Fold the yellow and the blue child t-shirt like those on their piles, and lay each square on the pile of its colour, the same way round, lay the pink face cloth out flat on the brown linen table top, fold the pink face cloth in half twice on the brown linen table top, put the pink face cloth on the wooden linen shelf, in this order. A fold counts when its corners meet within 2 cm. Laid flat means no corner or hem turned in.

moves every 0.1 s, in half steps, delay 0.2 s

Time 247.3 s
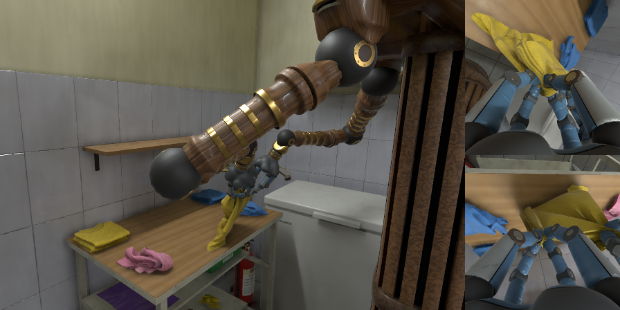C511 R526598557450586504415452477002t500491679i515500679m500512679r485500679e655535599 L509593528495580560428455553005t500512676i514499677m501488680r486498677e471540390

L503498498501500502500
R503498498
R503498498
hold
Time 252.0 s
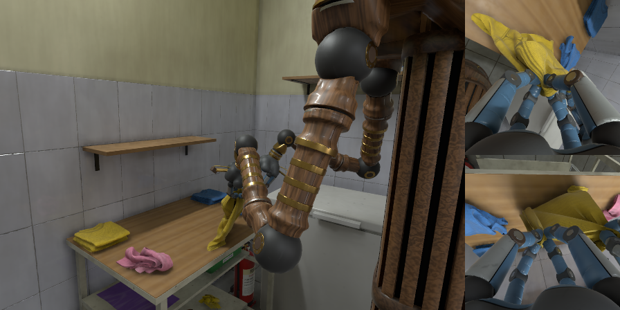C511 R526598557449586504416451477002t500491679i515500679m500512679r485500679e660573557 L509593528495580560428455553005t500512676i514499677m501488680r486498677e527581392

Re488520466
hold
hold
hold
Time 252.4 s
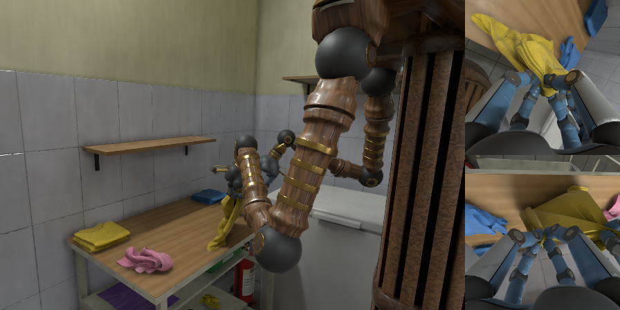C511 R526598557449586504416452477002t500491679i515500679m500512679r485500679e658577549 L509593528495580560428455553005t500512676i514499677m501488680r486498677e527581392

hold
R509504493501498502500e513492513 L508506491500502500500
R516512488501496502500e530480528 L516514485500506500500
R522516485501492502500e537470540 L521518481501508502500
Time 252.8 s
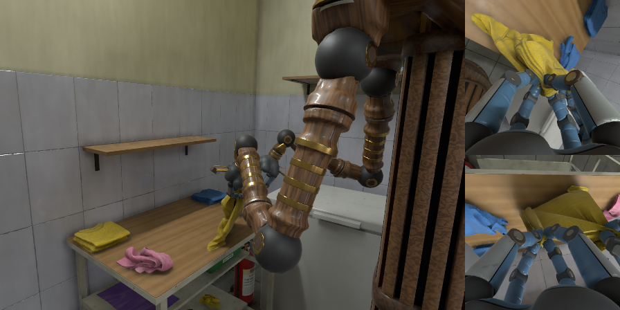C511 R527599557449586504416452477002t500491679i515500679m500512679r485500679e659576550 L510594528495580560429455554005t500512676i514499677m501488680r486498677e527581392

R522518483500490500500e538462551 L522522480501508502500
R525522480500490500500e539456556 L527526479500508500500
R526526482501490502500e541450555 L528528478500510500500
R528528480500490503500e538448554 L527530476500512500500
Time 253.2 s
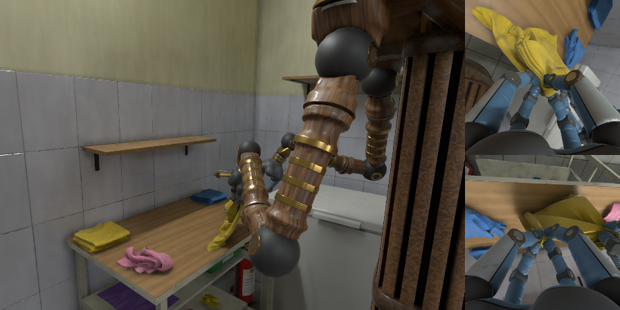C511 R531603553449586502417452471002t500491679i515500679m500512679r485500679e668568560 L515599524498579561432454558005t500512676i514499677m501488680r486498677e524578383

R528530478498488501500e532448554 L529532475500512500500
R528530478500488500500e527448553 L529534475501512502500
R528532480501488502500e521446552 L527534476503512500500
R528532480500488503500e517448548 L527534476502512499500
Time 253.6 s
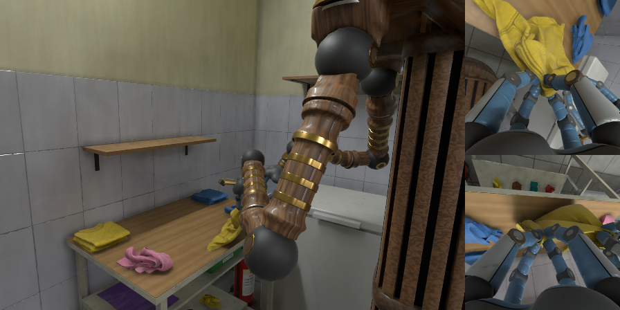C511 R537610549448586498420451465002t500491679i515500679m500512679r485500679e675557571 L521607519502579561438453563005t500512676i514499677m501488680r486498678e520574375

R525532480498488501500 L524534476500510500500
R524532481500488500500 L524534476500510500500
R525532483500490500500 L523534477503510500500
R522528485500490500500 L518532478501510502500
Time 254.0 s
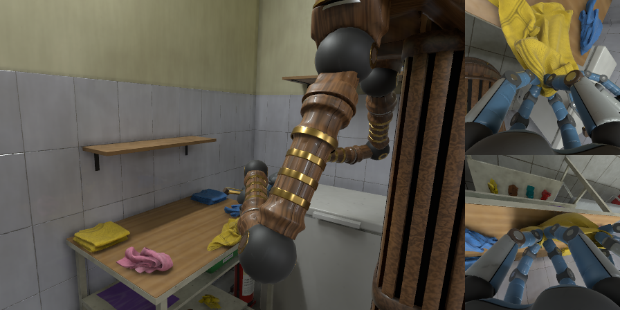C511 R542618545448585494424450458002t500491679i515500679m500512679r485500679e679549578 L527615515507579561443453567004t500512676i514499677m501488680r486498678e517571368

R519526485500490500500 L517528479500510500500
R516524488500492500500 L515524483500508500500
R514518492500494500500 L512520486500506500500e497494490
R509508493 L507512489e499496493
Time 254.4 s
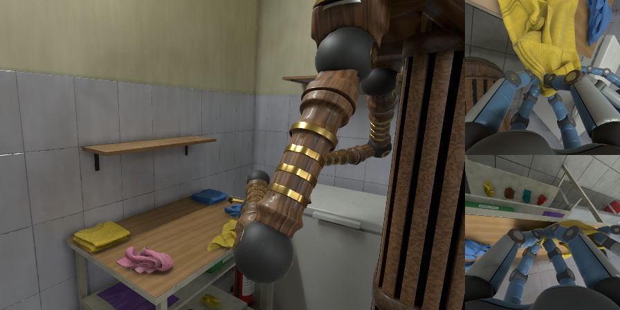C511 R546624542448585491427450453002t500491679i515500679m500512679r485500679e681547578 L531621511511578561448452571004t500512676i514499677m500488680r486498678e515568364

Le499498498
hold
R502498499
hold
R508496494 L503494490
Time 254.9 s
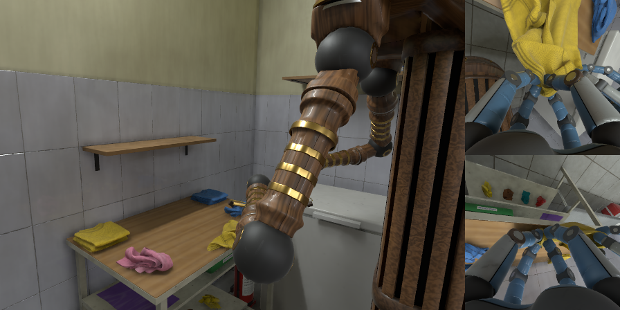C511 R547625542448585490428450452002t500491679i515500679m500512679r485500679e682546578 L531623510511578561449452571004t500512676i514499677m500488680r486498678e515567363

R513492490 L506492485
R511492491 L504492486
hold
hold
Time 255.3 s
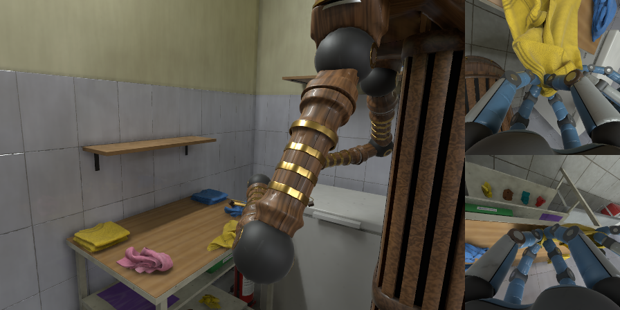C511 R549624540448585490428450452002t500491679i515500679m500512679r485500679e683546578 L532622509511578561449452571004t500512676i514499677m500488680r486498678e515566362

hold
R509496495 L504494489
R515492490e506486511 L509492483
R514492492e503484513 L506492485
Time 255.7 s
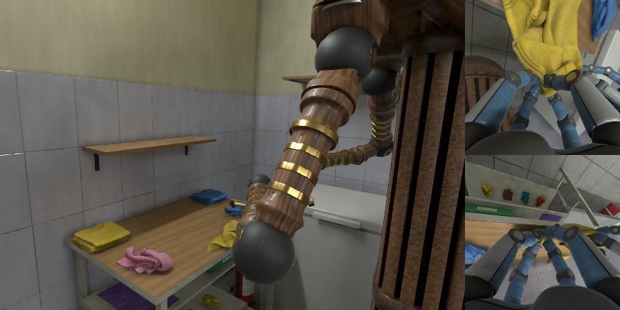C511 R549624540448585490428450452002t500491679i515500679m500512679r485500679e684546578 L532622508511578561449452571004t500512676i514499677m500488680r486498678e515566361

Re499492508
R503498498500500500500
hold
L501498494
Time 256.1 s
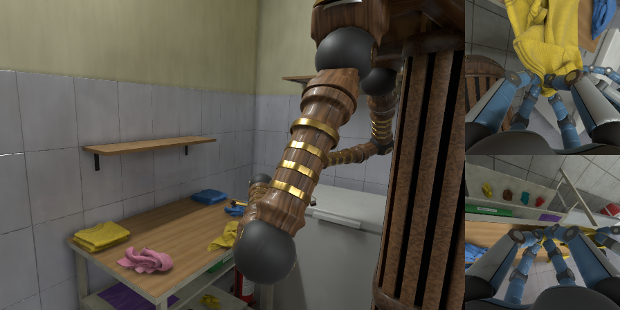C511 R550624539448585490428450452002t500491679i515500679m500512679r485500679e684544579 L533622507511578561449452571004t500512676i514499677m500488680r486499678e515566360

R511494494e500488510 L503494488
R515490490e502482516 L506492482
R514492492e500486513 L505492483
hold
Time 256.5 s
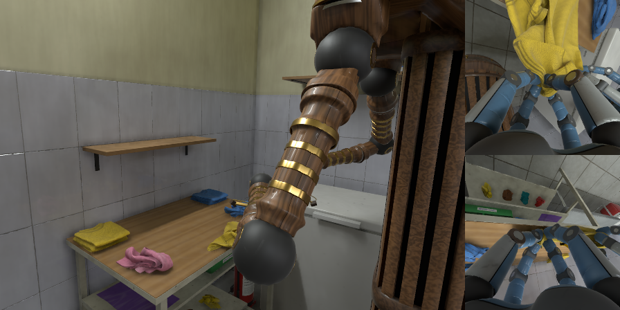C511 R551623538448585490428450452002t500491679i515500679m500512679r485500679e684543580 L534621506511578561449452571004t500512676i514500677m500488680r486499678e515565359

hold
hold
R512494493 L504494486
R517490489 L507492479
R515492490 L504492482
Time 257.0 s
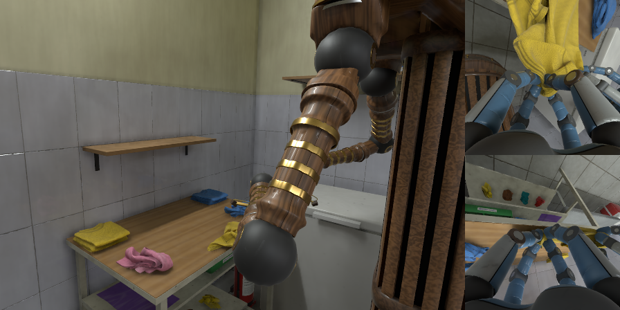C511 R552623538447585490428450452002t500491679i515500679m500512679r485500679e685542581 L534621505511578561449452571005t500512677i514500677m500488680r486499678e515564358

hold
hold
hold
R515492493e502486512 L505494483
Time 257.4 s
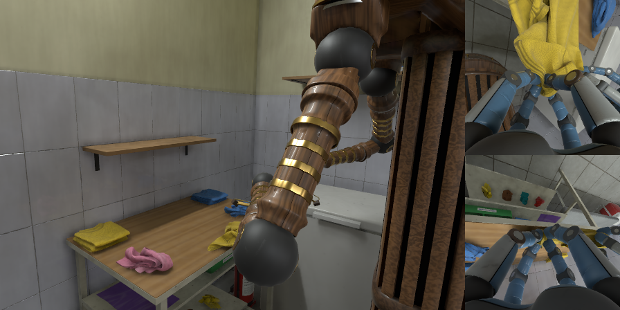C511 R553622537447584490428450452002t500491679i515501680m500512679r485500679e686542580 L535620503511578561449451571005t500512677i514500677m500488680r485499678e515564357

R520490489e502480516 L507490477e482482486
R518492491e503484513 L505492481
hold
hold
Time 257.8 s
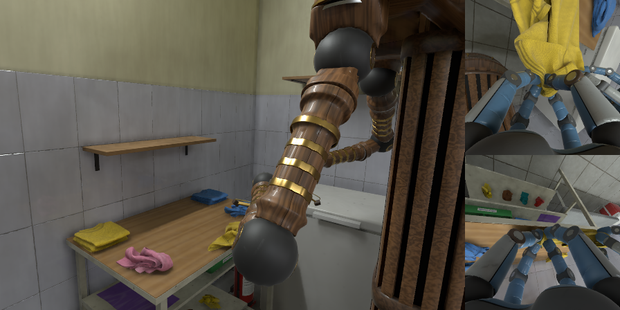C511 R554621536447584490428450452002t500491679i515501680m500512679r485500679e686540581 L536619502511578561449451571005t500512677i514500677m500488679r485499678e514562355

hold
R517492492 L502492480
R521488488 L506490475
R520490489 L505492478
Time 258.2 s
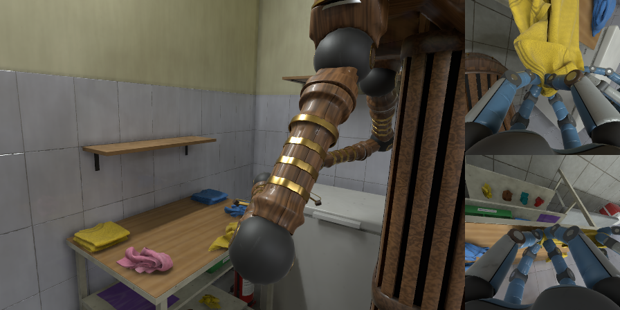C511 R555621535447584490428449452002t500491679i515501680m500512679r485500679e687540581 L536619501511578561449452571005t500512677i514500677m500488679r485499678e514562355

hold
Lr533500476
hold
hold
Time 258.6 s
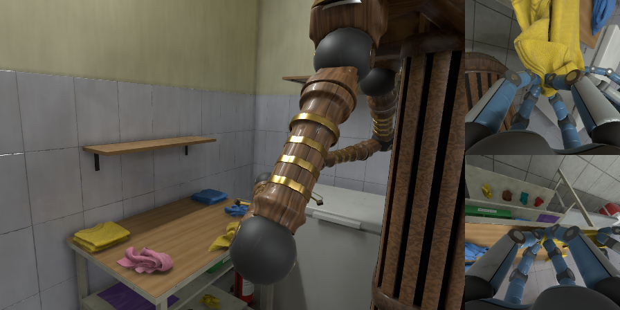C511 R556620535447584490428449452002t500491679i515501680m500513679r485500679e687540581 L537619500511578562449451571005t500513677i514500677m500489679r485500678e514561354

R519490492e502484512 L504492479
R524488489e501476517 L506490472
R521490488e501480517 L506490475
Lm500535472
L499496486
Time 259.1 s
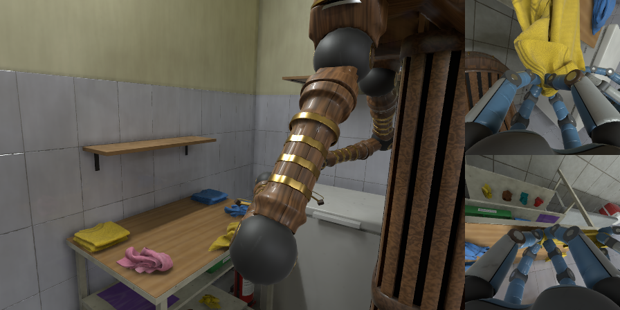C511 R557620534447584490428449452002t500491679i515501680m500513679r485501679e688538582 L538618499511578562449451571004t500513677i513500677m500489679r485501679e514560352

hold
hold
R516492495
hold
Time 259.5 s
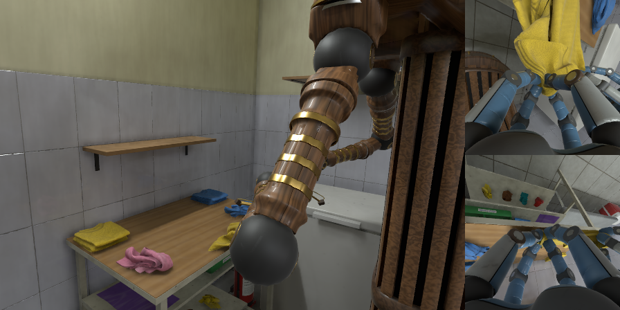C511 R557620534447584490428449452002t500491679i515501680m500513679r485501679e688538582 L538618499511578562449451571004t500513677i513500677m500489679r485501679e514560352

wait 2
L500496484
R518492491 L508494481
R524492489 L514494479
L511494481
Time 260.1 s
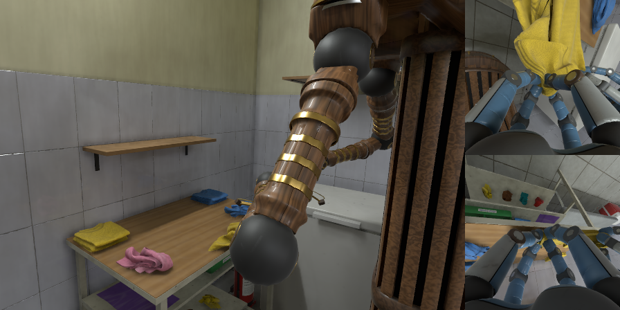C511 R557619534447584490428449452002t500491679i515501680m500513679r485501679e688538582 L538618498511578562449451571004t500513677i513500677m500489679r484501679e515560351

hold
hold
hold
R518492491e497484515 L508494481e475482497
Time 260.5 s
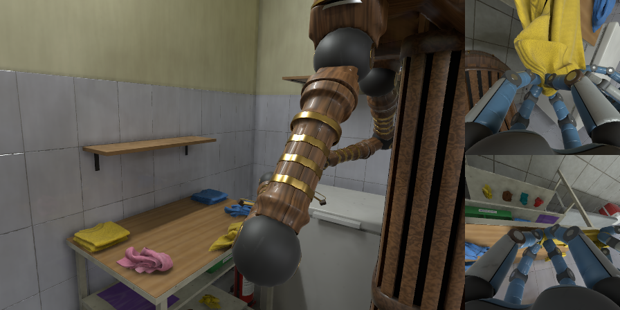C511 R559619533447584491428449452002t500491679i515501680m500513679r485501679e689538581 L540618498511578562449451571004t500513677i513500677m500489679r485501679e515560351

R520492489e493478521 L515492478500502500500e459474499
Re495482519 L512492480e469480499
hold
R517492492
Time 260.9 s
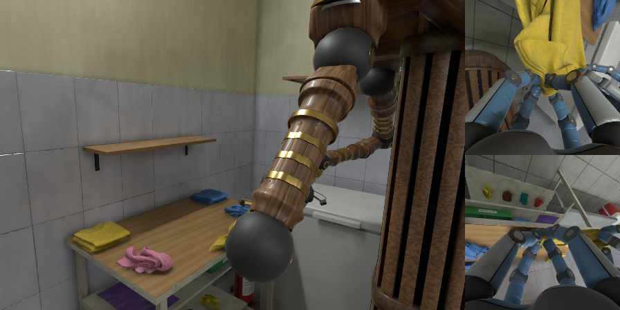C511 R559619533447584491428449452002t500491679i515501680m500513679r485500679e688536583 L542617497511578562449451571004t500513677i513500677m500489679r484501679e511558351

hold
hold
R518492491 L509496480497500500500e453474509
R520492489 L517494479e418456522
R520492489 L514492482e435464518
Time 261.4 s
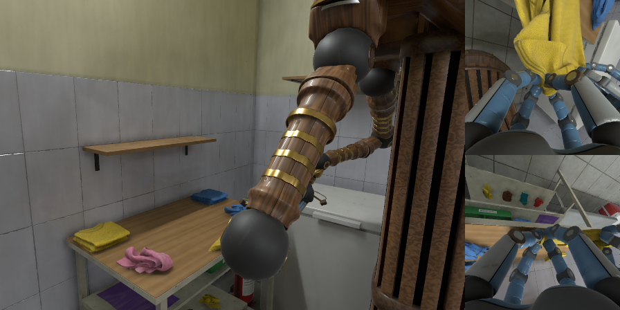C511 R559619533447584491428449452002t500491679i515501680m500513679r485500679e688536583 L542617497511578562449451571004t500513677i513500677m500489679r485501679e507556352

hold
hold
hold
L508494484499502498500
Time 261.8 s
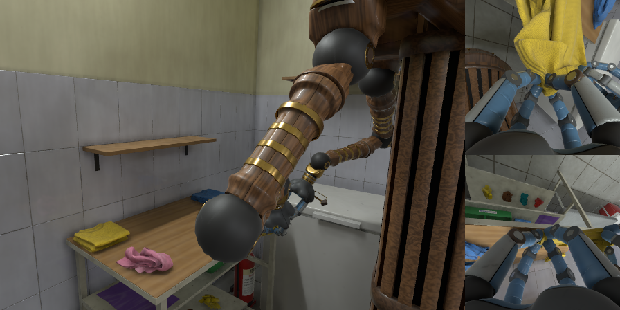C511 R560619532447584491428450452002t500491679i515501680m500512679r485500679e689536583 L543617496511578562449451571004t500513677i513500677m500489679r485501679e500553354

R517492489e506494501 L508494484
L506494485
hold
hold
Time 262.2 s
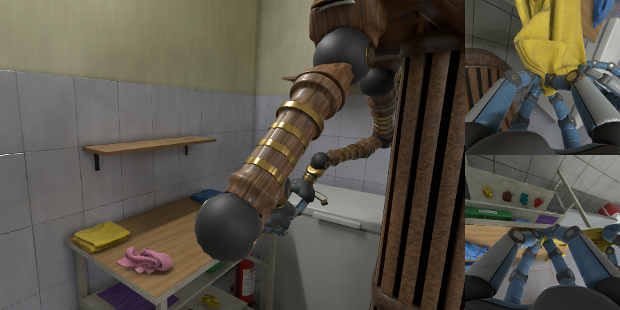C511 R560619532447584491428449452002t500491679i515501680m500512679r485500679e690537582 L544617496512578562449451571004t500513677i513500677m500489679r485501679e500552354

Re514506486 L506494485
R518492491e525516467 L509492485497502500500e482490504
R517490489e518510478
hold
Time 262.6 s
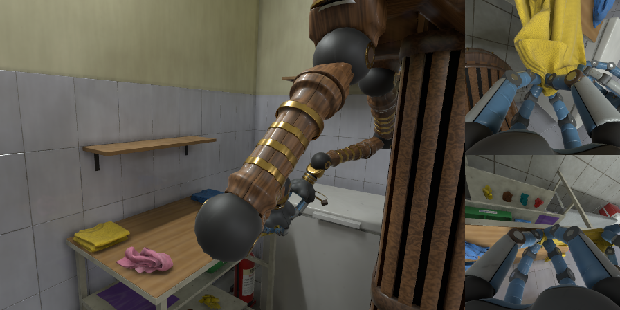C511 R560619532447584491428450452002t500491679i515501680m500512679r485500679e693539577 L544617496512578562449451571004t500513677i513500677m500489679r485501679e499552355

L504494486499500498500
hold
hold
hold
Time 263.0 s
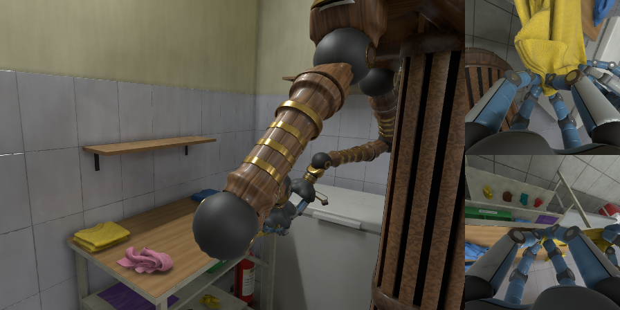C511 R560619532447584491428450452002t500491679i515501680m500512679r485500679e693540576 L545617495512578561449452572004t500513677i513500677m500489679r485501679e499552355

hold
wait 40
B497500500
B491500500
B489500500
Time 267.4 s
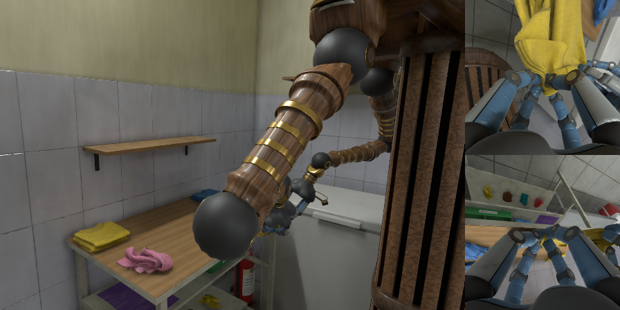C511 R560619532447584491428450452002t500491679i515501680m500512679r485500679e694540575 L545617495512578561449452572004t500513677i513500677m500489679r485501679e500552355

hold
hold
hold
hold
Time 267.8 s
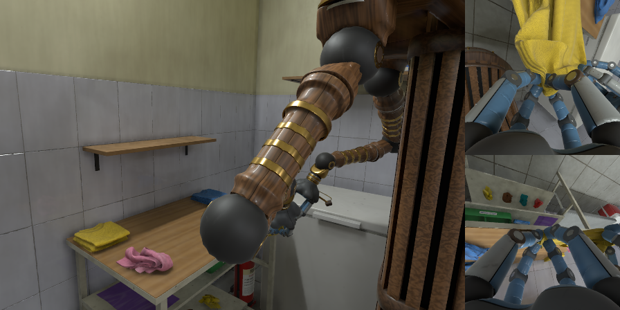C511 R564619530447584491428449452002t500491679i515501680m500512679r485500679e696540574 L548616493512578561449452571004t500513677i513500677m500489679r485501679e502552353

Lr534499475
hold
hold
L504494486
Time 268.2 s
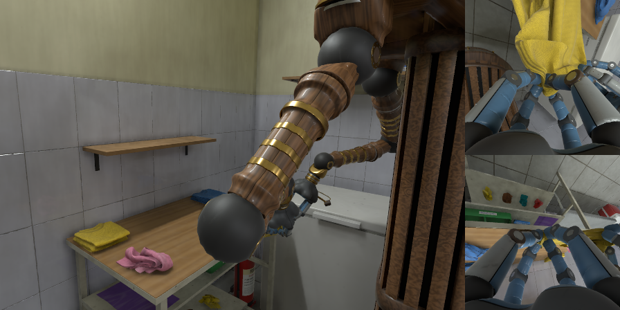C511 R563619530447584491428450452002t500491679i515501680m500512679r485500679e696540574 L547617493512578561449452572004t500513677i513500677m500489679r485501679e502552353

hold
hold
R502498496500500500500 L502498496500500500500 B498500500
B492500500
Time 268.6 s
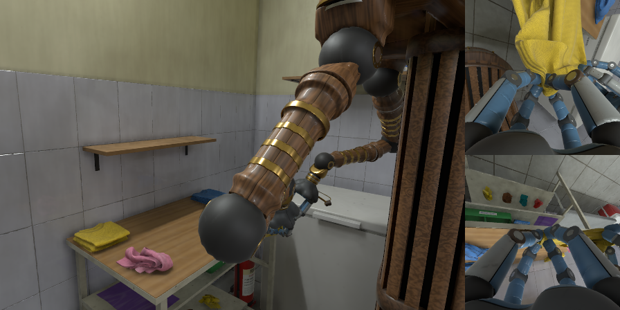C511 R563619530447584491428450452002t500491679i515501680m500512679r485500679e696540574 L547617493512578561449452572004t500513677i513500677m500489679r485501679e502552353

B489500500
hold
hold
hold
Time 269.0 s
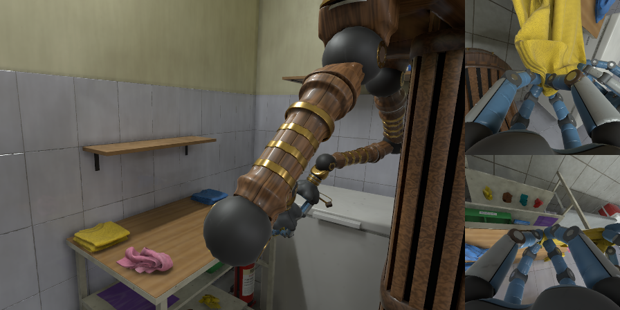C511 R564619528446584492429449452002t500491679i515501680m500512679r485500679e698541571 L550617492511578562449451571004t500513677i513500677m500489679r485501679e505553352

hold
hold
hold
hold
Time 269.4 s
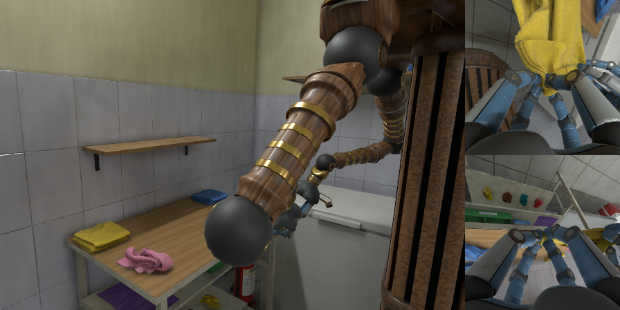C511 R564620529446584491428449452002t500491679i515501680m500512679r485500679e698541572 L549617493512578561449451571004t500513677i513500677m500489679r485501679e504553352

hold
hold
R502498496500500500500 L502498496500500500500
hold
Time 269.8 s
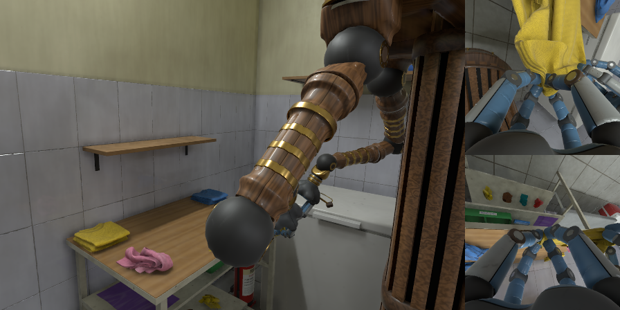C511 R564620529446584491428449452002t500491679i515501680m500512679r485500679e698541572 L549617493512578562449451571004t500513677i513500677m500489679r485501679e505553352

B500501499
B500502498
B501503498
B501504497
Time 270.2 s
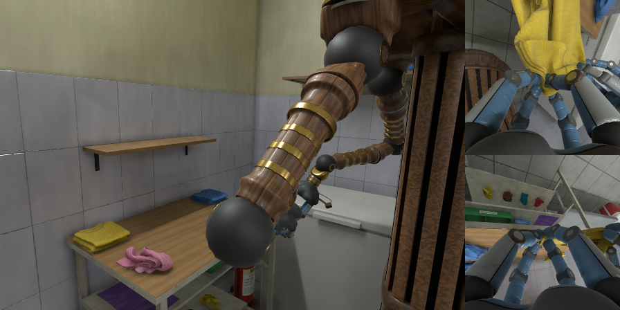C511 R563620529445583492428449452002t500491679i515501680m500512679r485500679e697542570 L549618493511578562450451571004t500513677i513500677m500489679r485501679e504553352

B501504496
B501505496
L505494491 B501506495
B501507494
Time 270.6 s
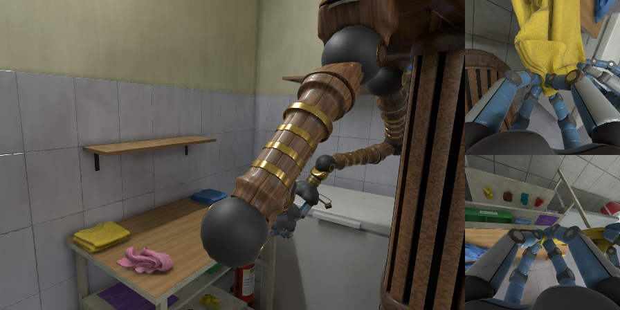C511 R562620529445583493428449453002t500491679i515501680m500512679r485500679e697542569 L548618493512578562450451572004t500513677i513500677m500489679r485501679e502553352

B501508494
B502508493
B502509492
B502510492
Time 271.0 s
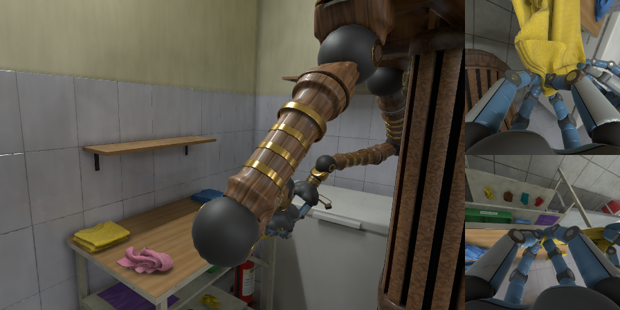C511 R562620527445583494427449455002t500491679i515501680m500512679r485500679e697542565 L547618492513578561452451572004t500513677i513500677m500489679r485501679e498553353

B502511491
B502511490
B502511490
B502512490
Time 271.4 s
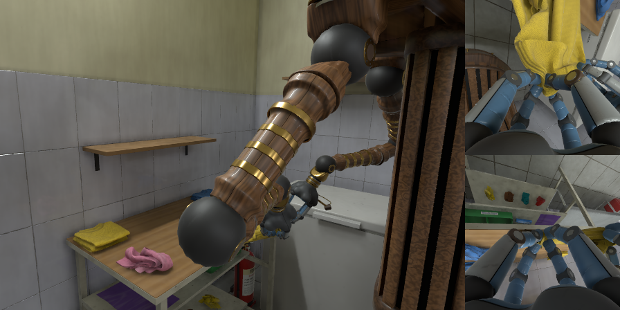C511 R561620526445583496426449457002t500491679i515501680m500512679r485500679e697542559 L545618491515578561454451574004t500512677i513500677m500489679r485501679e492553353

B502513489
B503514489
B503514488
B503514488
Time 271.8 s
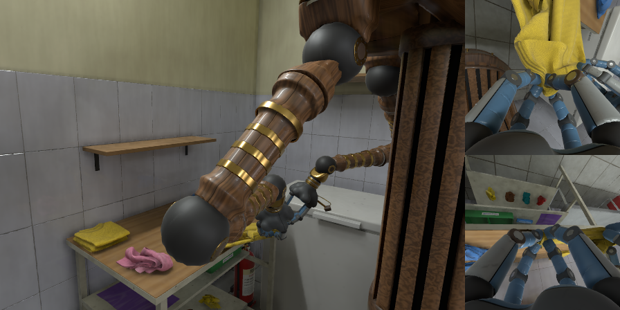C511 R559620524445583497425449459002t500491679i515501680m500512679r485500679e697542553 L542618489517578561456451575004t500512677i513500677m500489679r485501679e485553353

B503514487
B503515487
B503516487
B503516487
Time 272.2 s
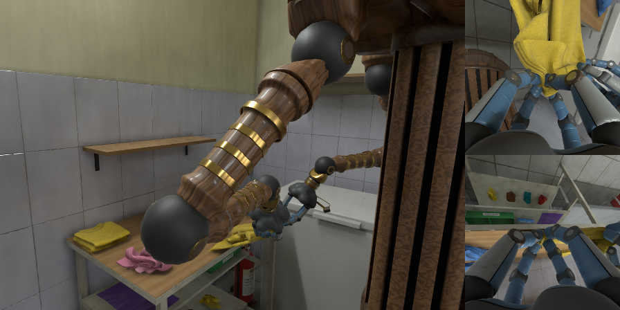C511 R557620522445583500423449462002t500491679i515501680m500512679r485500679e696542545 L539618488519578560459451577004t500512677i513500677m500489679r485501679e477553354

B503516486
B503516486
B503517486
B503517486
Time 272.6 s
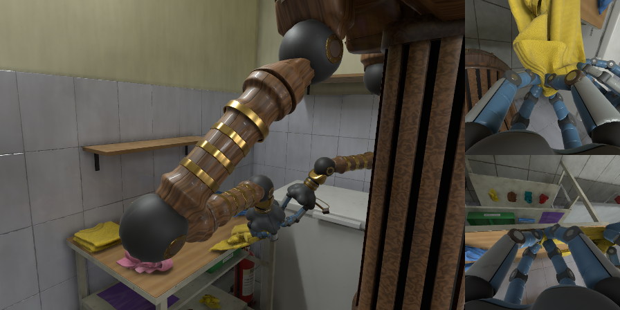C511 R555620519445583502421449465002t500491679i515501680m500512679r485500679e695542537 L536618486522578559462451579004t500512677i513500677m500489679r485501679e468553355

B503517486
B503517486
B503517485
B504516485
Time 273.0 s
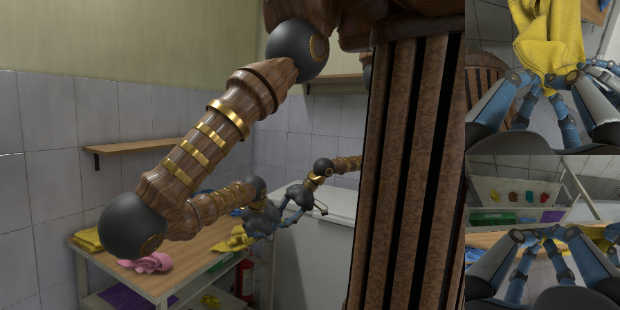C511 R553620517445583504420449469002t500491679i515501680m500512679r485500679e693542528 L532618485524578558466451580004t500512677i513500677m500489679r485501679e458553357

B504516486
B503517486
B503517486
B503516486
